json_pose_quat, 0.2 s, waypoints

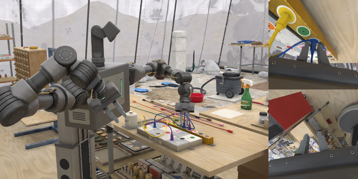R 357 -361 324, 37 47 -80, -70 -42 -57, 24. L 371 404 65, 13 -51 -85, 97 25 0, 24. Base. Camera 882 -1325 659, -42 88 -21, 90 43 -2
{"right": {"position": [0.357, -0.361, 0.324], "rotation": [0.309, -0.841, 0.439, -0.060], "gripper": 0.024}, "left": {"position": [0.371, 0.404, 0.065], "rotation": [0.216, 0.590, 0.759, -0.171], "gripper": 0.024}, "base": [0.000, 0.000, 0.000]}

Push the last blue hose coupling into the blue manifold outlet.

{"right": {"position": [0.357, -0.362, 0.324], "rotation": [0.310, -0.841, 0.440, -0.059]}, "left": {"position": [0.375, 0.392, 0.065], "rotation": [0.220, 0.591, 0.758, -0.168], "gripper": 0.023}}
